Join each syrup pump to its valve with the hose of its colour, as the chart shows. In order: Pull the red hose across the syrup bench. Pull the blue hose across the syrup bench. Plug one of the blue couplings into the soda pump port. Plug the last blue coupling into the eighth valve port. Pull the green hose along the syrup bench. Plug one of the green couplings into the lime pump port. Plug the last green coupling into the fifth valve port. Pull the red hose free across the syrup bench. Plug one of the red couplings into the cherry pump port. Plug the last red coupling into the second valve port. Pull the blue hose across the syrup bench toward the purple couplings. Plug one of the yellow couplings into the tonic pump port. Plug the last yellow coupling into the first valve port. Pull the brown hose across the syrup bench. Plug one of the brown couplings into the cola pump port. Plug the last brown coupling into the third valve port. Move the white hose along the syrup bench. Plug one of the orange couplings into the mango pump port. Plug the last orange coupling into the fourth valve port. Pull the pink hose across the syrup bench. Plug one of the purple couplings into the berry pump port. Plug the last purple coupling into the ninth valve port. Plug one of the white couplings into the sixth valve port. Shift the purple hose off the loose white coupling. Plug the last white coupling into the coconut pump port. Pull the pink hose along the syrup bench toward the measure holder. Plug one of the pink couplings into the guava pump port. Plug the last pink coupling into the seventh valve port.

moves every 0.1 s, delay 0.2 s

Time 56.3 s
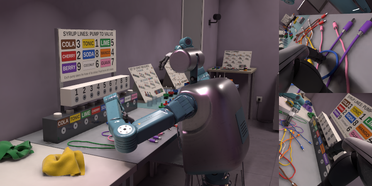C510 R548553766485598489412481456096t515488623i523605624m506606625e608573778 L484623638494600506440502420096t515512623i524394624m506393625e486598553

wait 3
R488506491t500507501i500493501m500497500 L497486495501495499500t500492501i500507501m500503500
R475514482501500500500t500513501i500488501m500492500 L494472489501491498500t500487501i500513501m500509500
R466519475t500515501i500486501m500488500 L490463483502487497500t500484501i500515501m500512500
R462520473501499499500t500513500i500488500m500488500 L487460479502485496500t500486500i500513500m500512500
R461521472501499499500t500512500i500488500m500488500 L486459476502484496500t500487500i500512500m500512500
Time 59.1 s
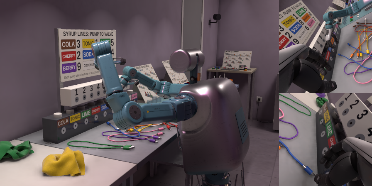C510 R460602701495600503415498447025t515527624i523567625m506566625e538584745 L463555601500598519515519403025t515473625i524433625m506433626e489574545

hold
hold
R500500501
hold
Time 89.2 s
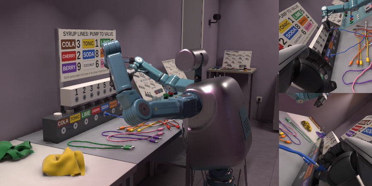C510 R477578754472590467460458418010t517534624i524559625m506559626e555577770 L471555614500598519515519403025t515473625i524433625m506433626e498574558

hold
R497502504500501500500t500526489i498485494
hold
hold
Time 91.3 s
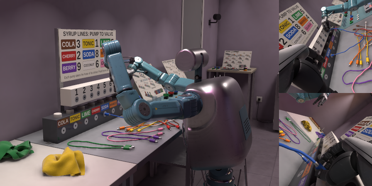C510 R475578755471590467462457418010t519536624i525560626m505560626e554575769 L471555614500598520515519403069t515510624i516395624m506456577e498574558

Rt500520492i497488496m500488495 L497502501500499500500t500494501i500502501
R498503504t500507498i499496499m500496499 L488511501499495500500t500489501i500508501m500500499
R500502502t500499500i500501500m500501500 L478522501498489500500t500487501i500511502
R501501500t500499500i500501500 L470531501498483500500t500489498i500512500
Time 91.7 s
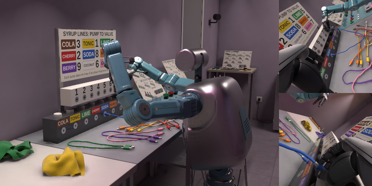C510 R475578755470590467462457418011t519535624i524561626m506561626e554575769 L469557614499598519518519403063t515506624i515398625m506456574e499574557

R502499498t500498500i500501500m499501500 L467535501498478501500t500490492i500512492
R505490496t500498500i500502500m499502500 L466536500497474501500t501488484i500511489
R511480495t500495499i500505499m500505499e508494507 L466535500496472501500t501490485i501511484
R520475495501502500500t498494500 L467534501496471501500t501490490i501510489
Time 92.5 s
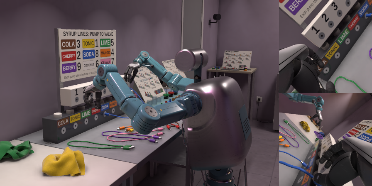C510 R488567754470591471454460421025t516527624i524567625m506567625e565577778 L442585614490599505579511439019t517477607i517429608m506457574e505579551

R549492519502512494500 L469531502496470499500i500504500
R549492519502512494500 L469530501497470499500t499506500i500503499
R548492519501512493500e542495514 L469529501497470498500t499503499i501506498m500500498e479511526
R548491518501512493500e542493511 L470528501497471498500t500499500i500501500m500500501
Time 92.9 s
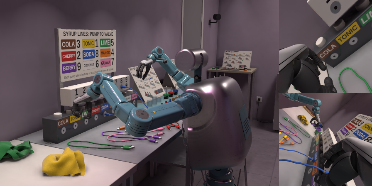C510 R509564762473594480438467429025t515527625i524566625m506567625e583578788 L429598614493600497597506477010t518472606i518436608m506457574e497585559

R548490518501512494500 L472527501497472498500m500500501
R549490517500512494500 L478526501498475498500t501496500
R548491517500511494500 L485522501499480499500t500498499i500502499m500500499
R548491518500510494500 L493513500499489500500t500499500i500499500m500499500
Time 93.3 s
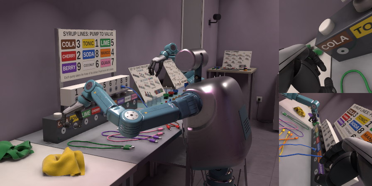C510 R530560770478597486423474442025t515527625i524566625m506567625e600575791 L418610613499600492599502516009t518471606i518437608m506457574e489589571

R548491518500510494500 L498505500499496500500i500499500
R544492516500508496500 Lm500500501
R536494513500505497500
R521497507
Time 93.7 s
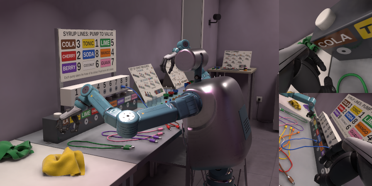C510 R550556778483598488414480453025t515527625i524566625m506567625e615573791 L416613613501600491596502526008t517470606i518436608m506456574e487590574

R507499503500501499500
hold
hold
L499514499
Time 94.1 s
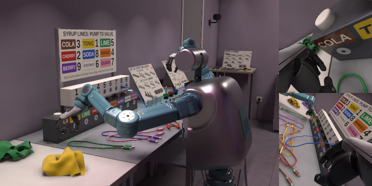C510 R556555780485598489412481456025t515527625i524566625m506567625e619573791 L416614613501600491596502526008t517470606i518436608m506457575e487590574

L498528498
L499532498
L500527499501500500500
L500519500
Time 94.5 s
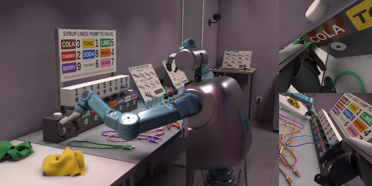C510 R556555780485598489412481455025t515527625i524566625m506567625e618573791 L415623613501600491596502526008t517470606i518436608m506457575e489593573

L500511499
L500505499
hold
hold
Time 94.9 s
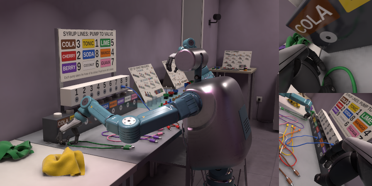C510 R556555780485598489412481455025t515527625i524566625m506567625e618573791 L415628613501600492596502526008t517470606i518436608m506457575e490595572

Lt500497500i500503500
Lt500495500i500505500
hold
Li500505500
Li500505500
Lt500499500
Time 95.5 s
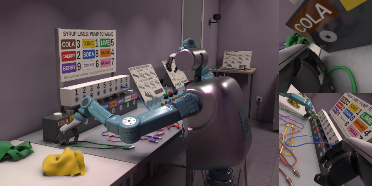C510 R556555780485598489412481455025t515527625i524566625m506567625e618573791 L415628613501600492596502526002t518465606i518441608m506457575e490595572

Lt500498500i500505500
Lt500497500i500505500
Lt500497500i501505500
Lt500496499i501505499
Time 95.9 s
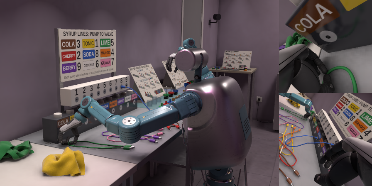C510 R556555780485598489412481455025t515527625i524566625m506567625e618573791 L415628613501600492596502526000t517464607i519446608m506457575e490595572

Lt500495499i501505498
Lt500497498i500503498m500500499
Lt501493496i501506496m500500497
Lt502490494i502509494
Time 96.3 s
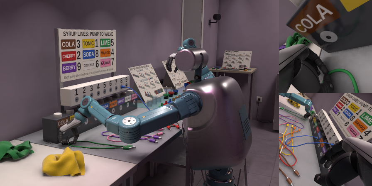C510 R556555780485598489412481455025t515527625i524566625m506567625e618573791 L415628613501600492596502526000t517463607i519447608m507457573e490595572

Lm500500497
Lm500500497
Lm500500497
Lm500500497
Lm500500497
L500499501m500500497
L501490500m500500497
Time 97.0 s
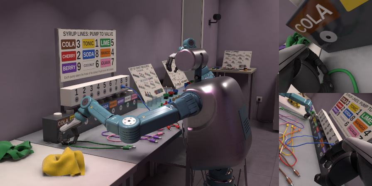C510 R556555780485598489412481455025t515527625i524566625m506567625e618573791 L415628613501600492596502526000t517463607i519447608m507456568e490595572

L501478500500500501500m500500497
L505465499501500505500
L509457498503500508500m500499498
L511454497504500509500e506484485
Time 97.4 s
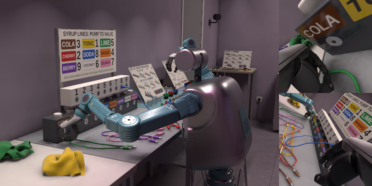C510 R556555780485598489412481455025t515527625i524566625m506567625e618573791 L416620613498600492596504526000t517463607i519447608m507456564e490593571

L512454497504501509500m500499499
R500500500 L513455496503501509500
L515455495503501509500
L517456495504501509500
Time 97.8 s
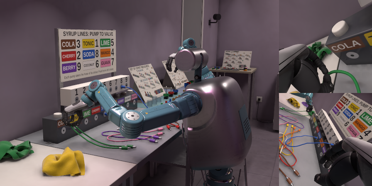C510 R556555780485598489412481455025t515527625i524566625m506567625e618573791 L421600612484599498595516526000t517463607i519447608m507455563e492587565

L519457494504501510500
L520457494504502510500
L521458493503502510500
L521458493503502510500
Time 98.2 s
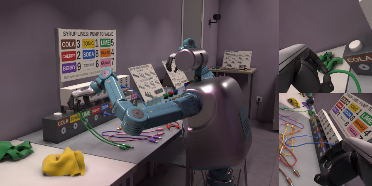C510 R556555780485598489412481455025t515527625i524566625m506567625e618573791 L428581609469595504592529525000t518463607i519447608m507455563e496582560

L521458493504502509500
L522458492504503509500e510488489
L523459492503503510500
L523458492503503510500
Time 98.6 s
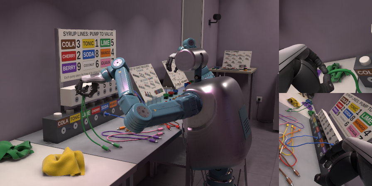C510 R556555780485598489412481455025t515527625i524566625m506567625e618573791 L437563607456589510588541524000t518463607i519447608m507455563e500578556

L523458492504503509500
L524459492504503509500
L525459491503504510500
L525459491503504510500
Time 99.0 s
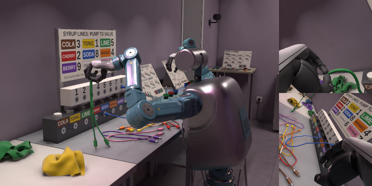C510 R556555780485598489412481455025t515527625i524566625m506567625e618573791 L447544603444581516582552523000t517463607i519447608m507455563e502574554

L525459491503504509500
L523462492503504508500
L520467493502503508500e500488503
L512480496501502505500e504492499
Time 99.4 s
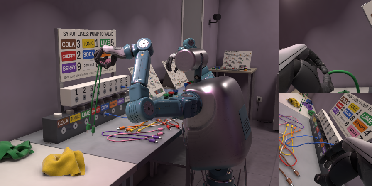C510 R556555780485598489412481455025t515527625i524566625m506567625e618573791 L457527600434572523576562521000t517463607i519447608m507455563e501569556

hold
hold
hold
hold
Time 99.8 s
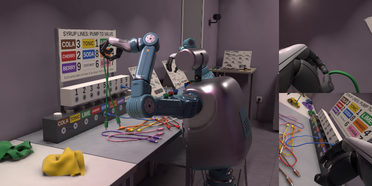C510 R555555780485598489412481455025t515527625i524566625m506567625e618573791 L460522599432569525573565520000t517463607i519447608m507455563e501567555

L501500500
L500500500
R500500500
hold
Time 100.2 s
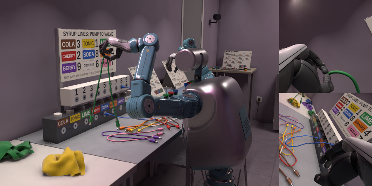C510 R556555780485598489412481455025t515527625i524566625m506567625e618573791 L460522599432569525573565520000t517463607i519447608m507455563e501567555

hold
hold
hold
hold
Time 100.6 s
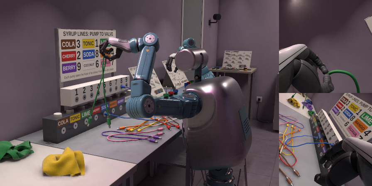C510 R556555780485598489412481455025t515527625i524566625m506567625e618573791 L460522599432569525573565520000t517463607i519447608m507455563e501567555

hold
hold
hold
hold
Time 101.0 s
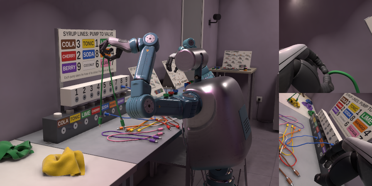C510 R556555780485598489412481455025t515527625i524566625m506567625e618573791 L460522599432569525573565520000t517463607i519447608m507455563e501567555

hold
hold
hold
hold
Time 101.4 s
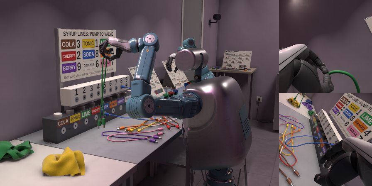C510 R556555780485598489412481455025t515527625i524566625m506567625e618573791 L460522599432569525573565520000t517463607i519447608m507455563e501567555

hold
hold
hold
hold
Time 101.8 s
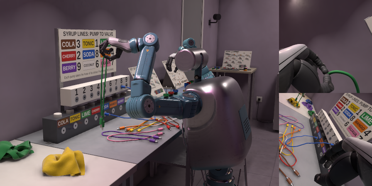C510 R556555780485598489412481455025t515527625i524566625m506567625e618573791 L460522599432569525573565520000t517463607i519447608m507455563e501567555

hold
hold
hold
hold
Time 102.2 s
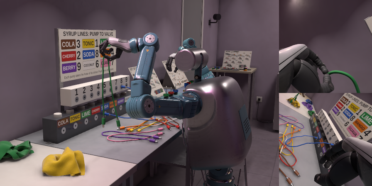C510 R556555780485598489412481455025t515527625i524566625m506567625e618573791 L460522599432569525573565520000t517463607i519447608m507455563e501567555

hold
hold
hold
hold
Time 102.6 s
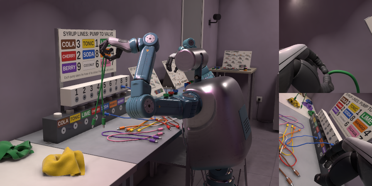C510 R556555780485598489412481455025t515527625i524566625m506567625e618573791 L460522599432569525573565520000t517463607i519447608m507455563e501567555

hold
hold
hold
hold
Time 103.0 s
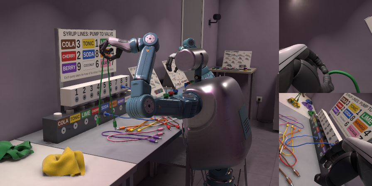C510 R556555780485598489412481455025t515527625i524566625m506567625e618573791 L460522599432569525573565520000t517463607i519447608m507455563e501567555

hold
hold
hold
hold
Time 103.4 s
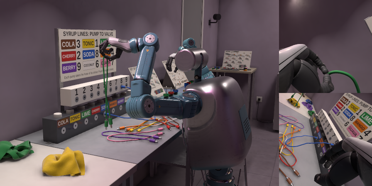C510 R556555780485598489412481455025t515527625i524566625m506567625e618573791 L460522599432569525573565520000t517463607i519447608m507455563e501567555

hold
hold
hold
hold
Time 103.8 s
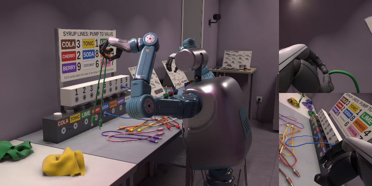C510 R556555780485598489412481455025t515527625i524566625m506567625e618573791 L460522599432569525573565520000t517463607i519447608m507455563e501567555

hold
hold
hold
hold
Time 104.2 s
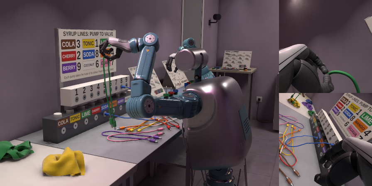C510 R556555780485598489412481455025t515527625i524566625m506567625e618573791 L460522599432569525573565520000t517463607i519447608m507455563e501567555

hold
hold
hold
L497501504498502500500
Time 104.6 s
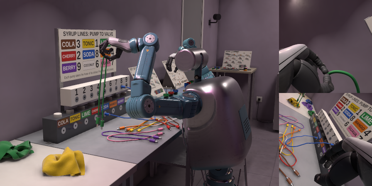C510 R556555780485598489412481455025t515527625i524566625m506567625e618573791 L460522599432569525573565520000t517463607i519447608m507455563e501567555

L493502507496504499500
L491502510495506499500
L490502511494507499500
L490503511494507499500
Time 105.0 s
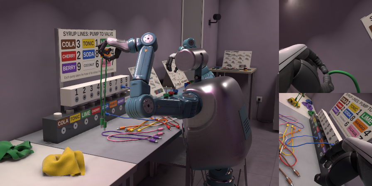C510 R556555780485598489412481455025t515527625i524566625m506567625e618573791 L458522602434571525575565513000t517463607i519447608m507455563e500567556

L490503512494507499500
L490503511493507500500
L490502511493508500500
L490503511494508500500
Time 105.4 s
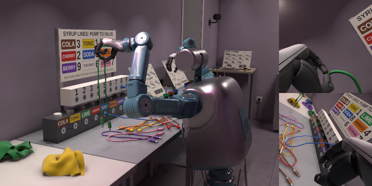C510 R556555780485598489412481455025t515527625i524566625m506567625e618573791 L453524606437574525576565499000t518463607i519447608m507455563e498568559

L490503512494507501500
L490503512493507502500
L490503512493507502500
L490503511494507502500
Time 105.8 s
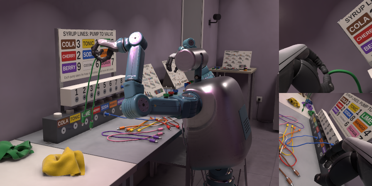C510 R556555780485598489412481455025t515527625i524566625m506567625e618573791 L449525611439576524574565484000t518463607i519447608m507455563e496568561

L490503511494507502500
L490503511494507502500
L490503512494507502500
L490503512494507503500
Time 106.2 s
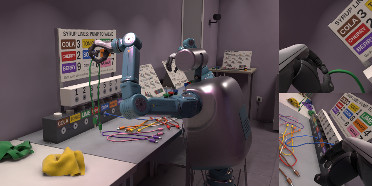C510 R556555780485598489412481455025t515527625i524566625m506567625e618573791 L445526616440576523570565470000t518463607i519447608m507455563e494569563

L490503511494508503500
L491503511495508504500
L491503511495507504500
L490503511494507504500
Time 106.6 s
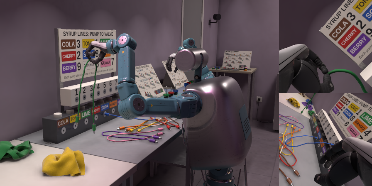C510 R556555780485598489412481455025t515527625i524566625m506567625e618573791 L440528621439576524563564457000t518463607i519447608m507455563e493570565

L490504512494507504500
L490504511495507504500
L491504511496507505500
L491505511496508505500
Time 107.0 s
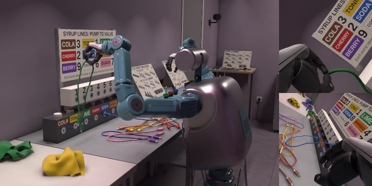C510 R556555780485598489412481455025t515527625i524566625m506567625e618573791 L436529626437574524555563445000t518463607i519447608m507455563e491571567

L491506511495508505500
L491507510495508505500
L492509510496508504500e501504498
L495514506495507502500e503505495
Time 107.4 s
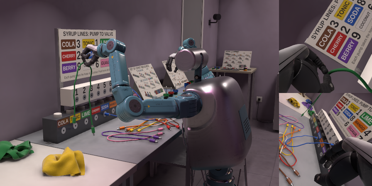C510 R556555780485598489412481455025t515527625i524566625m506567625e618573791 L432532631435571526543563435000t518463607i519447608m507455563e490573568

L500520500495505500500
L508522492495504498500
L516521484496502497500
L521518478496501497500
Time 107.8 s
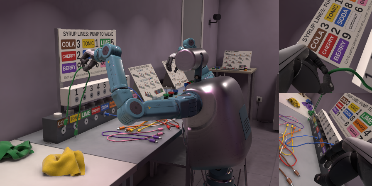C510 R556555780485598489412481455025t515527625i524566625m506567625e619573791 L432540631437573526537558427000t518463607i519447608m507455563e492576565

L524517475496501497500
L525518473496501496500
L525520473496501496500
L526523472495501495500e556481463
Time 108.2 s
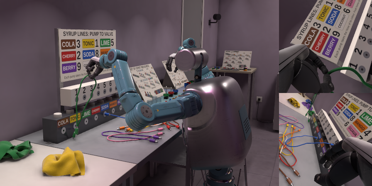C510 R556555780485598489412481455025t515527625i524566625m506567625e619573791 L442548621440577523538552424000t518463607i519447608m507455563e505576551

L527526471494501494500e562476468
L527529471494501494500
L527529470494501494500
L527530471494502493500
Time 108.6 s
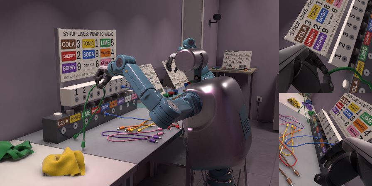C510 R556555780485598489412481455025t515527625i524566625m506567625e618573791 L454559608446582517541543420000t518463607i519447608m507455563e531567538

L526531472494502493500
L526533472494501493500
L525533472495501492500
L524534473495502492500
